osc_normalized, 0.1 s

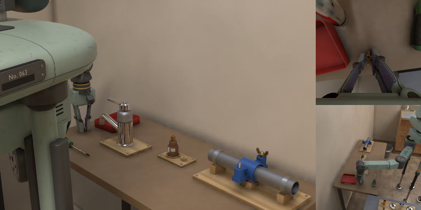R 815 302 801, 0 0 -100, -85 52 0, 15. Base. Camera -465 -631 1413, 85 41 -32, 44 -90 0

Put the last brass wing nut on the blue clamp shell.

[0.003, -0.013, 0.106, 0.000, 0.000, 0.000, 0.89, 0.000, 0.000, 0.000]
